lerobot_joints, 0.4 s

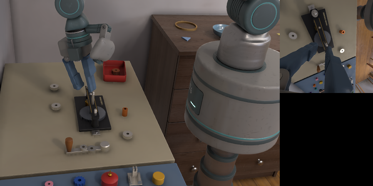R joints -8 39 104 10 50 -63, 516 102 117, -23 11 -97, -86 44 25, 27. Torso joints 257. Base. Camera 523 991 652, -15 -84 -52, -99 11 10
{"j1.pos": -7.9, "j2.pos": 39.1, "j3.pos": 103.7, "j4.pos": 10.4, "j5.pos": 49.9, "j6.pos": -62.8, "grip.pos": 30, "t1.pos": 257.0, "forward.pos": 0.0, "left.pos": 0.0, "turn_left.pos": 0.0}

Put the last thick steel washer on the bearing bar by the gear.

{"j1.pos": -15.2, "j2.pos": 38.6, "j3.pos": 104.4, "j4.pos": 18.9, "j5.pos": 42.9, "j6.pos": -33.8, "grip.pos": 30, "t1.pos": 257.0, "forward.pos": 0.0, "left.pos": 0.0, "turn_left.pos": 0.0}
